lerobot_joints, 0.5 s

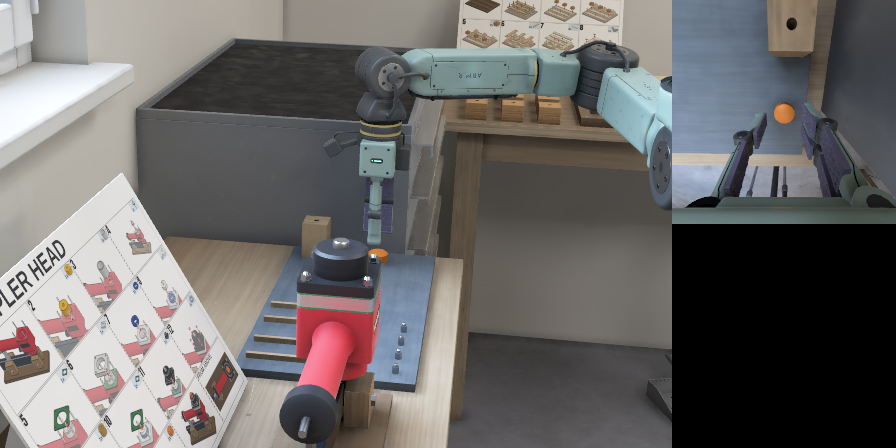R joints 95 96 -86 107 -83 92 27, 591 -317 56, 0 0 -100, -25 -97 0, 44. Torso joints 601. Base. Camera 843 1219 628, -11 -93 -34, -99 11 3
{"j1.pos": 94.8, "j2.pos": 95.7, "j3.pos": -86.3, "j4.pos": 106.7, "j5.pos": -83.2, "j6.pos": 91.7, "j7.pos": 26.6, "grip.pos": 37, "t1.pos": 601.1, "forward.pos": 0.0, "left.pos": 0.0, "turn_left.pos": 0.0}

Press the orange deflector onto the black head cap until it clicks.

{"j1.pos": 95.3, "j2.pos": 94.8, "j3.pos": -87.7, "j4.pos": 107.8, "j5.pos": -84.6, "j6.pos": 90.6, "j7.pos": 27.0, "grip.pos": 37, "t1.pos": 601.1, "forward.pos": 0.1, "left.pos": 0.0, "turn_left.pos": 0.0}
